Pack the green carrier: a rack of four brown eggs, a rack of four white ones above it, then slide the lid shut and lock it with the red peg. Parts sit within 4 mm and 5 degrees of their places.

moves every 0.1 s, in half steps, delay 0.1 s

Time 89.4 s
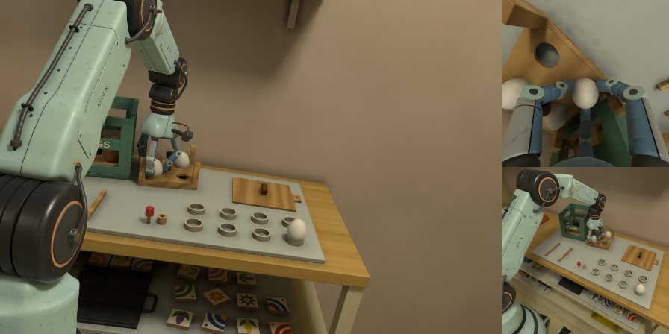C520 R459606517497600499410497456037t500473646i523513646m478513646e451505440

hold
Rt500506498i494496498m507495497
Rt500502499i498499499m502498499
Rt500499500i501501500m499501500
Rt500497500i503502500m497502500
Rt500496500i504502500m496502500
hold
Ri503502500m497502500
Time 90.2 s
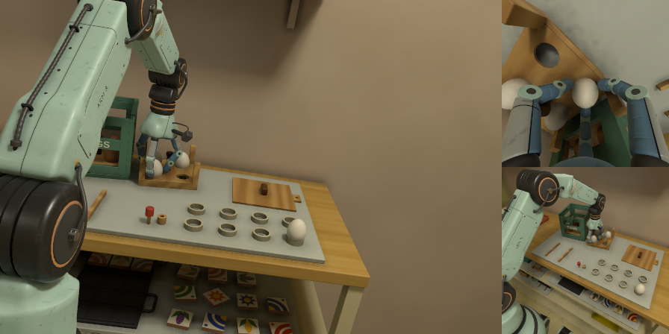C520 R459606517497600499410497456044t500469646i526515646m474515646e451505440

Rt500498500
R500498500t500498501i502501501m498501501
R500482500
R500462500
R500440500
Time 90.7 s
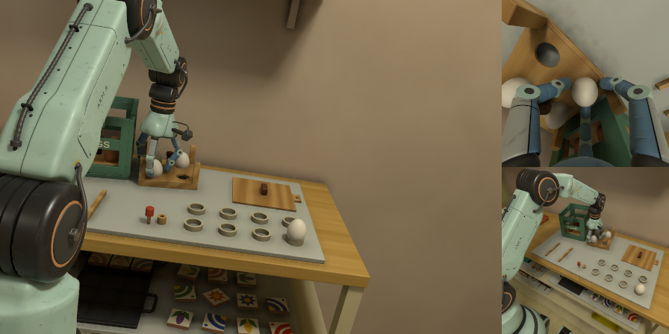C520 R459603517497600499410497456051t500466647i529517647m471517647e450504438

R503426497
R521442487
R541464478
R567484461500500500500
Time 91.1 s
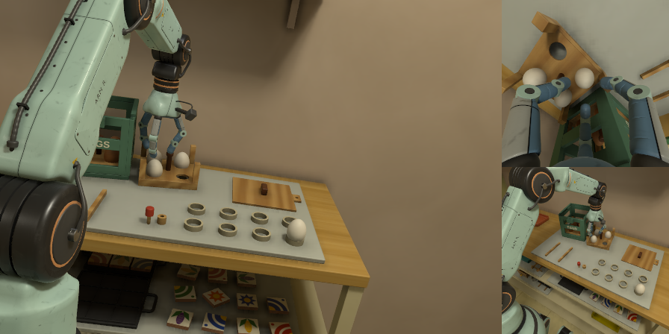C520 R461591516497600500410497456051t500466647i529517647m471517647e451500435

R586494450
R596500443
R595502445
R596500443
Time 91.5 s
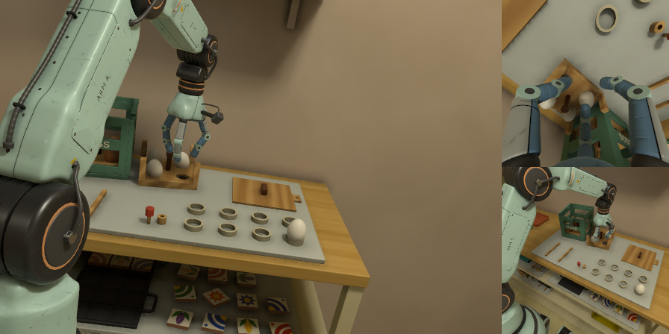C520 R478589506497600500410497456051t500466647i529517647m471517647e456496428

R596500443500500497500
R596500446
R598500445
R595500445
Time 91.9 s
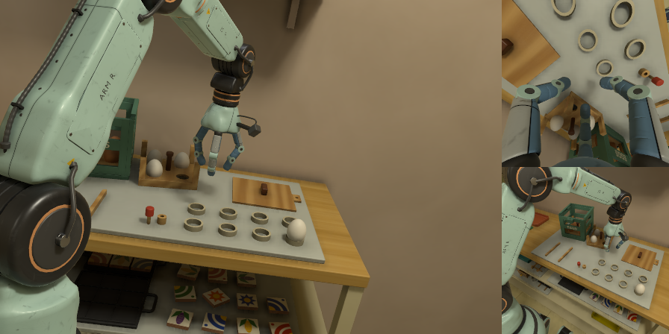C520 R499589494498600501410498456051t500466647i529517647m471517647e463493423

R595502445497500497500
R595500445
R596500443500500497500
R596500443
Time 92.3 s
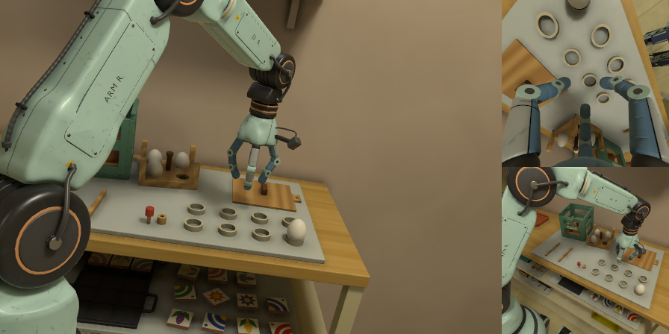C520 R523589480498600500410499456051t500466647i529517647m471517647e472493419

R593502446
R585510451
R574522457
R547530472500500497500
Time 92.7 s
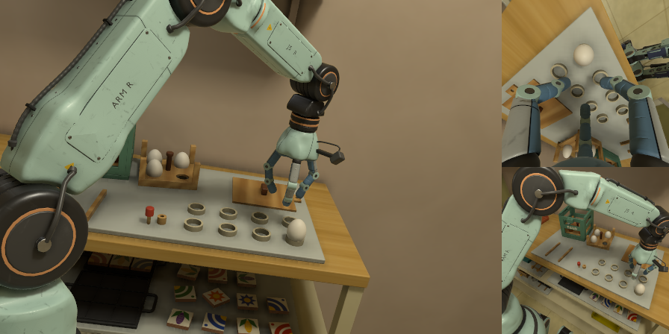C520 R541590470499600501410499456051t500466647i529517647m471517647e480495418

R522532489
R506522498
hold
hold
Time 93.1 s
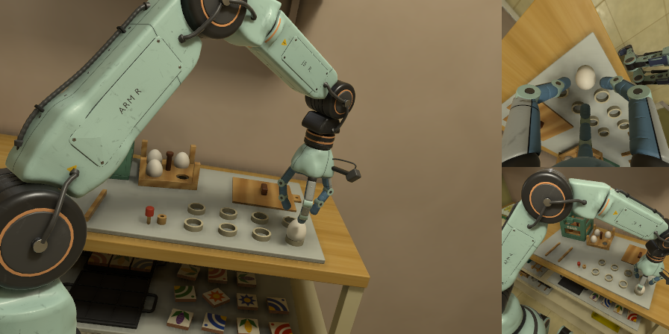C520 R548596467500600501410500456051t500466647i529517647m471517647e484498418

hold
R499512498
R499526498
R500542500
